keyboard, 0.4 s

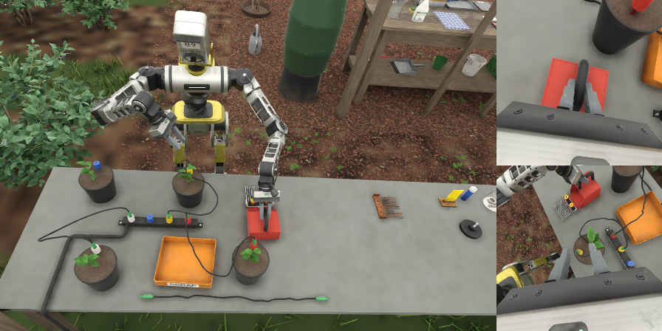R -187 932 883, 55 83 -9, -26 6 -96, 36. L 176 1191 727, 5 82 -58, -100 0 -9, 17. Base. Camera 1295, 7 76 64, 100 -9 0

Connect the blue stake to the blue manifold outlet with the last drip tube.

L> d2 f2 w1 e2 z30
